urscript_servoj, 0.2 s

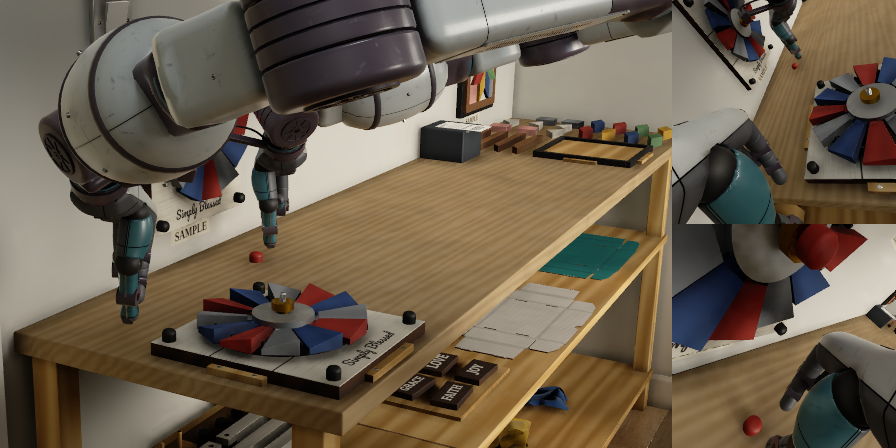R joints 94 7 -99 71 43 -92 117, 810 67 52, 3 -2 -100, 69 -72 3, 17, tips 21 31 153, 23 84 155, 9 54 92. L joints 65 83 -67 99 108 -40 -44, 601 501 96, 0 0 -100, -71 70 -1, 23, tips 21 -27 153, 22 -88 154, 9 -55 92. Torso joints 510. Base. Camera -402 1255 531, 65 -72 -27, -74 -67 2
servoj([1.6320, 0.1231, -1.7235, 1.2409, 0.7545, -1.6089, 2.0458]) # right
rq_move(218) # right
set_thumb([0.021, 0.031, 0.153]) # right
set_index([0.023, 0.084, 0.155]) # right
set_middle([0.009, 0.054, 0.092]) # right
servoj([1.1359, 1.4442, -1.1634, 1.7248, 1.8841, -0.7030, -0.7678]) # left
rq_move(205) # left
set_thumb([0.021, -0.027, 0.153]) # left
set_index([0.022, -0.088, 0.154]) # left
set_middle([0.009, -0.055, 0.092]) # left
set_torso([0.510])
set_base([0.000, 0.000, 0.0000])

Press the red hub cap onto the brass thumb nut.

servoj([1.6274, 0.1151, -1.7228, 1.2225, 0.7510, -1.5946, 2.0392]) # right
rq_move(217) # right
rq_move(206) # left
set_thumb([0.021, -0.028, 0.153]) # left
set_base([0.000, 0.000, 0.0003])
